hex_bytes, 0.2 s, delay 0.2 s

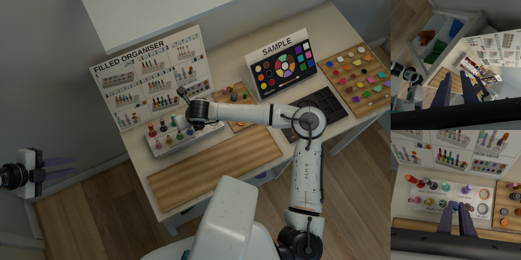R -30 1152 505, -14 95 28, 90 0 44, 14. L -384 1023 308, 52 76 39, 8 -50 86, 23. Base. Camera 1284, -1 92 38, 100 1 0

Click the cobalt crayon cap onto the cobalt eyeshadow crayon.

7E27FD85E800800800FFF800800800800800800D2B800800800
